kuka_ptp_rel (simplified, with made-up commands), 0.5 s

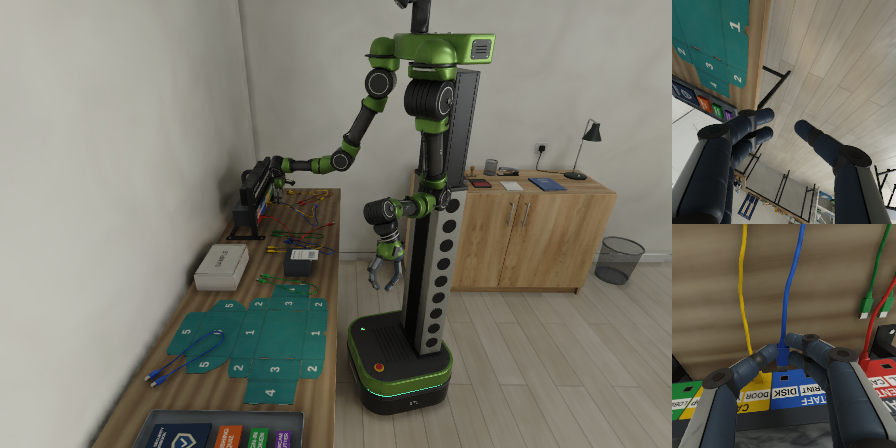R joints 29 20 66 -38 -75 -94, 521 -536 892, 10 -1 -99, 29 96 2, 7, tips 0 -15 145, 12 9 146, -12 11 147. L joints 33 -23 128 -28 -111 -35, 281 427 991, 33 34 -88, -94 6 -33, 22, tips 0 20 146, 12 -19 147, -12 -19 147. Torso joints 776. Base. Camera 637 1315 1706, -20 -86 -46, -97 23 -1

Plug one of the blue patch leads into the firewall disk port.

R: PTP_REL {A1 -0.03, A2 2.10, A3 -7.45, A4 -1.63, A5 6.80, A6 1.56}
R: GRIP(0.0)
L: PTP_REL {A1 0.12, A2 -0.06, A3 0.04, A4 0.02, A5 0.08, A6 -0.08}
L: GRIP(21.8)
